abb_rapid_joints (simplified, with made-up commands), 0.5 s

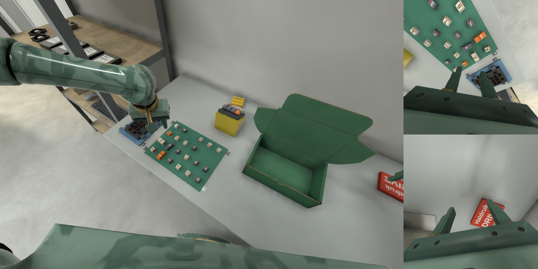R joints 66 93 -84 95 111 -79 112, 334 -581 84, -2 -2 -100, 100 4 -2, 74. L joints 108 42 -120 112 100 -76 105, 474 201 128, 18 3 -98, -19 98 -1, 40. Torso joints 334. Base. Head 6 54. Camera 139 8 561, 58 6 -81, 11 -99 0
T_ROB_R: MoveAbsJ [66.2,93.4,-83.6,94.6,111.0,-78.6,112.1], v10, fine, tool0;
T_ROB_R: g_MoveTo 73.8;
T_ROB_L: MoveAbsJ [108.3,41.7,-119.7,112.0,99.6,-75.9,105.4], v10, fine, tool0;
T_ROB_L: g_MoveTo 40.4;
Set_torso [334.2];
Set_base [0.0,0.0,0.0];
Set_head [6.0,54.1];

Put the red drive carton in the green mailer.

T_ROB_R: MoveAbsJ [66.8,80.8,-81.4,73.0,107.8,-86.3,137.1], v200, fine, tool0;
T_ROB_R: g_MoveTo 110.0;
T_ROB_L: MoveAbsJ [108.3,41.6,-119.7,112.0,99.6,-75.8,105.3], v10, fine, tool0;
